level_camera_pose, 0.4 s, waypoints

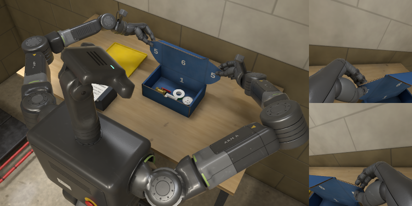R 267 826 859, -66 61 44, 56 1 83, 7, tips 15 35 124, 23 60 125, 6 55 126, -10 41 66, -21 39 60. L -9 825 1040, 66 61 -43, -54 0 -84, 0, tips 16 -38 124, 24 -51 125, 7 -51 126, -10 -43 56, -22 -42 51. Base. Camera 1870, 0 77 64, 100 0 0
R567706465434561544556501583007t500500500i500500500m500500500r500500500l500500500 L498706510566561457446500416000t500500500i500500500m500500500r500500500l500500500 B500500500

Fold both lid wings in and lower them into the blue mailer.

R566706464439561550564501577002t500502500i500494500 L497706509570562464455499411000t503479492i497509496m498510495
